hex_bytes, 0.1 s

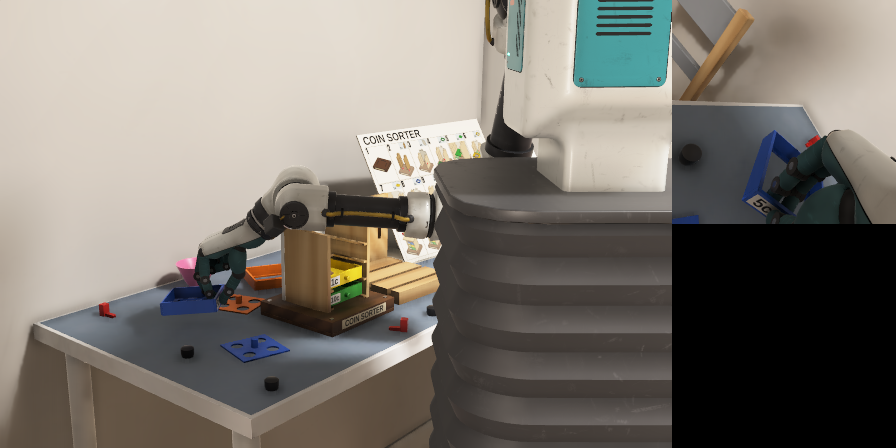R -198 446 1293, -15 98 9, -99 -16 6, 0, tips 15 38 124, 24 52 125, 6 53 125, -10 42 56, -22 42 51. Base. Camera 516, 0 24 97, 100 1 0

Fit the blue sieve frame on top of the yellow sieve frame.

89373377D80F859833FED800800800800800800800800800800800800800800800800800800
